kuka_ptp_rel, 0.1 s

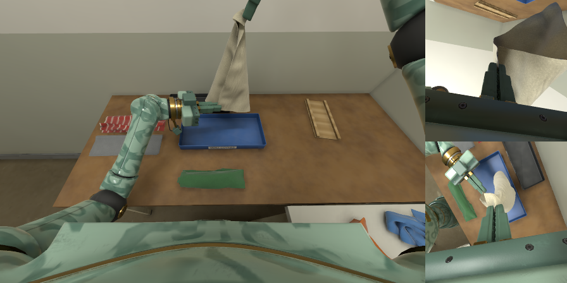R joints 105 18 -54 73 149 -143 -142, 534 -77 438, 7 32 -94, 98 -22 -1, 2. L joints 27 11 -20 108 94 -74 -24, 487 -14 207, 27 -94 -20, 96 27 0, 2. Torso joints 324. Base. Head 0 58. Camera 140 0 546, 53 0 -85, 0 -100 0

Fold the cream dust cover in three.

R: PTP_REL {A1 0.32, A2 0.77, A3 -0.98, A4 1.56, A5 -0.66, A6 1.05, A7 2.64}
R: GRIP(1.4)
L: PTP_REL {A1 0.58, A2 1.04, A3 -0.25, A4 0.92, A5 -0.25, A6 -0.84, A7 1.79}
L: GRIP(0.0)
